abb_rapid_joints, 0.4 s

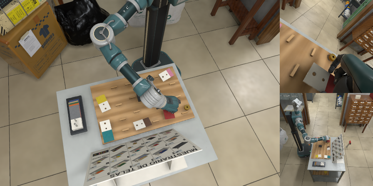R joints 47 72 -60 87 -67 60 111, 486 -341 48, -1 -1 -100, 37 93 -1, 28, tips 16 18 107, 16 77 108, 6 45 63, -10 42 56, -22 41 51. Torso joints 677. Base. Camera 694 -665 946, -35 25 -90, 53 85 3
MoveAbsJ [46.6,72.5,-60.4,86.8,-67.2,60.1,111.0], vmax, fine, tool0;
g_MoveTo 27.8;
Set_thumb [16.4,18.1,106.9];
Set_index [16.1,77.2,107.6];
Set_middle [6.2,44.7,63.4];
Set_ring [-9.8,41.8,56.2];
Set_little [-21.9,41.5,51.4];
Set_torso [676.6];
Set_base [0.0,0.0,0.0];

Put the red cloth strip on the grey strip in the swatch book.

MoveAbsJ [50.1,76.9,-57.3,91.4,-67.0,66.8,103.1], vmax, fine, tool0;
g_MoveTo 12.8;
Set_thumb [16.5,29.1,104.1];
Set_index [18.1,65.2,103.6];
Set_middle [6.2,44.8,63.2];
Set_ring [-9.8,42.6,55.9];
Set_little [-21.4,40.9,51.9];
Set_base [0.1,0.0,0.0];
